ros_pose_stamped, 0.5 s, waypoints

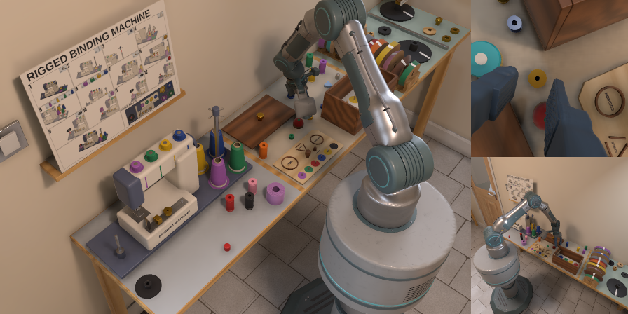R 572 -162 71, -15 -34 -93, -93 38 1, 35. Base. Camera -488 799 1341, 58 -35 -74, -52 -85 0
pose: {position: {x: 0.5718, y: -0.1625, z: 0.0705}, orientation: {x: 0.548, y: -0.815, z: 0.100, w: 0.162}}
gripper: {position: 0.0345}
base: {forward: 0.0000, left: 0.0000, turn_left: 0.000}

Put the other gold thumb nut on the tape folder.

pose: {position: {x: 0.5649, y: -0.1831, z: 0.0177}, orientation: {x: 0.548, y: -0.815, z: 0.100, w: 0.161}}
base: {forward: 0.0000, left: 0.0001, turn_left: 0.000}
